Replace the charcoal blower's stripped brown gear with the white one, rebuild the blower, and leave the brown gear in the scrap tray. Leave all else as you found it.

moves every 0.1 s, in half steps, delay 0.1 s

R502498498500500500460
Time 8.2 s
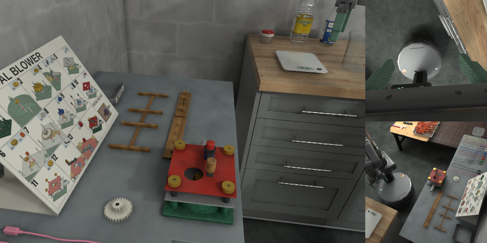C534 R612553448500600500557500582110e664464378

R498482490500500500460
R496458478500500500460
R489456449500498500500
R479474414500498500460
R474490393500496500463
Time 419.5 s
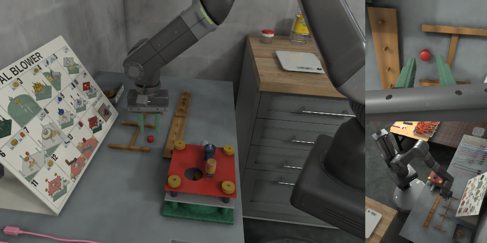C534 R478619416500600500400500497034e535492388

R506536499
R504536499
R502524500
R502512500
hold
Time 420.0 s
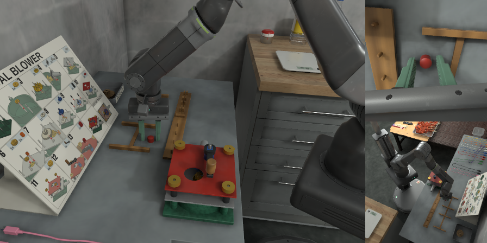C534 R479626416500600500400500497034e532496389

R502498500
hold
R502498502500500500466
hold
hold
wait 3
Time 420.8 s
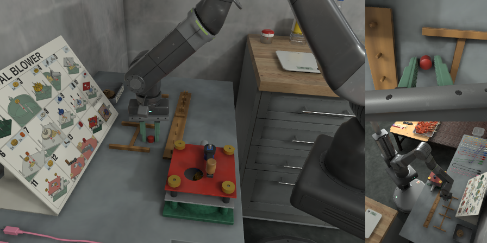C534 R479627416500600500400500497020e531497389

R502494500
R502468500
R502438500
R502406500
R504388499
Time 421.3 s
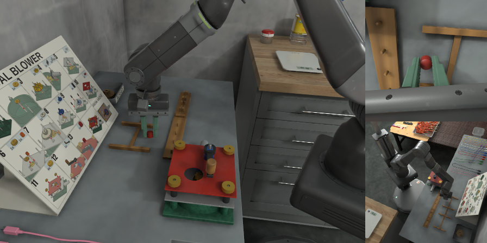C534 R479620416500600500400500497019e535493388

R506380497
R512384490
R535406466
R559436439
R576466422
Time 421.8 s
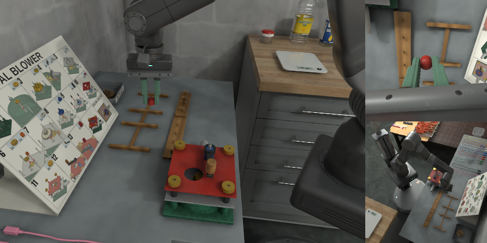C534 R482591412500600500400500497019e552478384

R583488415
R585500415
R585500415
R583500415
R580500420
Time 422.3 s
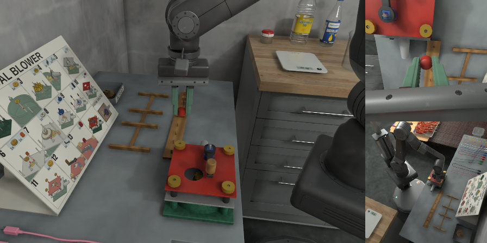C534 R503587390500600501400500497019e572468374

R566500434
R549498451
R526500475
hold
R500500500
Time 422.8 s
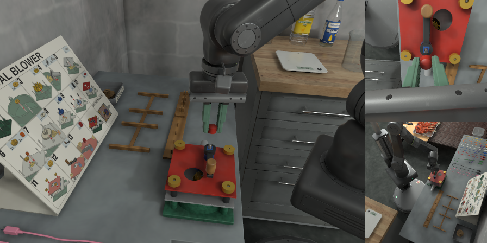C534 R518587374500600501400500497019e585464369

hold
hold
hold
R500518502
R500536502
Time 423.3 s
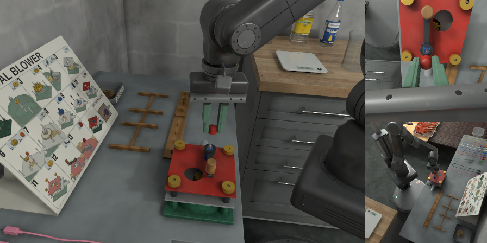C534 R518587374500600500400500497019e585464369

R500542500
R500534500
R500526500
R502518502
R502514502
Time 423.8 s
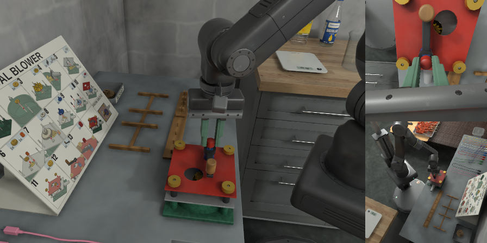C534 R517597374500600500400500497019e577467368

R502512502
R502508500
R502506502
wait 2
R502502502
R502496502
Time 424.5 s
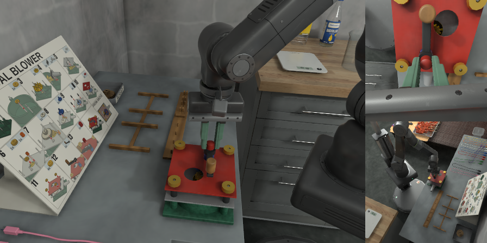C534 R517598374500600500400500497019e575467368

hold
hold
hold
R502496502500500500531
hold
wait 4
